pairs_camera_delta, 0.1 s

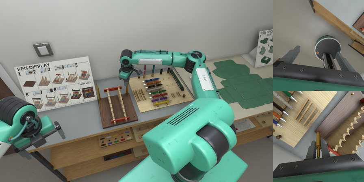R -64 -51 1087, -4 66 75, -39 68 -62, 15. L -324 194 592, -4 66 75, 78 -45 44, 110. Camera 915, 4 -66 -75

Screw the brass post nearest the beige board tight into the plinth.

R: position x=+0 y=+1 z=-1 rotation rx=-0.9 ry=+16.8 rz=+19.0 grip=-15 | L: position x=+0 y=+0 z=+0
